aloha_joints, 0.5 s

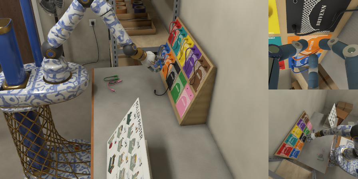R joints 2 32 -11 116 -63 -34 -108, 644 0 182, 73 31 -62, -69 28 -67, 22, tips 0 -19 146, 17 10 147, -17 10 147. Torso joints 586. Base. Camera 326 -1332 963, 10 81 -57, 99 -13 -1
[0.033, 0.561, -0.187, 2.033, -1.097, -0.593, -1.885, 0.16, 0.000, -0.019, 0.146, 0.017, 0.010, 0.147, -0.017, 0.010, 0.147, 0.586, 0.000, 0.000, 0.000]

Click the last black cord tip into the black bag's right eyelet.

[0.125, 0.715, -0.254, 1.797, -1.787, -0.783, -1.925, 0.16, 0.000, -0.019, 0.147, 0.017, 0.010, 0.147, -0.017, 0.010, 0.147, 0.586, 0.000, 0.000, 0.000]
